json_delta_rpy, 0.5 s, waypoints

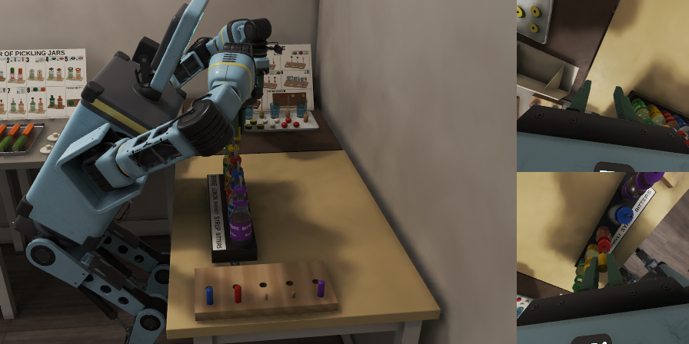R 400 -85 284, -1 0 -100, -62 -79 1, 15. L 450 339 260, 0 -1 -100, 34 -94 1, 42. Base. Camera 466 -1449 861, -1 89 -46, 100 1 1

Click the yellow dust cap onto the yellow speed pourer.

{"right": {"position": {"x": -17.7, "y": 83.0, "z": -12.3}, "rotation": {"roll": -0.2, "pitch": -0.2, "yaw": 0.4}, "grip": 0.00}, "left": {"position": {"x": -0.1, "y": -0.2, "z": 0.2}}, "base": {"forward": 0.0, "left": 0.6, "turn_left": 0.0}}
